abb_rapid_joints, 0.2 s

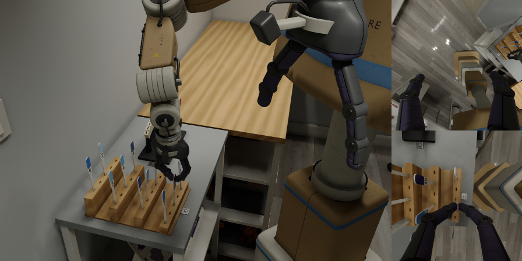R joints 72 18 -115 78 -69 -7 18, 325 -252 123, -16 -16 -97, -70 71 0, 0, tips 0 -6 147, 0 9 148. L joints 134 18 -108 97 -84 41 -106, 369 179 536, 0 0 -100, 0 -100 0, 126, tips 0 75 146, 0 -74 147. Torso joints 724. Base. Camera 672 441 770, -43 -72 -54, -87 50 2
T_ROB_R: MoveAbsJ [72.5,18.3,-115.4,78.1,-69.0,-6.8,17.7], vmax, fine, tool0;
T_ROB_R: g_MoveTo 0.0;
T_ROB_R: Set_thumb [0.0,-6.3,147.0];
T_ROB_R: Set_index [0.0,9.2,147.9];
T_ROB_L: MoveAbsJ [134.3,18.2,-107.6,96.6,-83.6,41.0,-105.9], vmax, fine, tool0;
T_ROB_L: g_MoveTo 126.1;
T_ROB_L: Set_thumb [0.0,74.5,146.0];
T_ROB_L: Set_index [0.0,-74.0,146.6];
Set_torso [723.9];
Set_base [0.0,0.0,0.0];

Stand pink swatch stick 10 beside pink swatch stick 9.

T_ROB_R: Set_thumb [0.0,5.7,139.9];
T_ROB_R: Set_index [0.0,-9.3,137.2];
Set_base [0.0,-0.1,0.0];
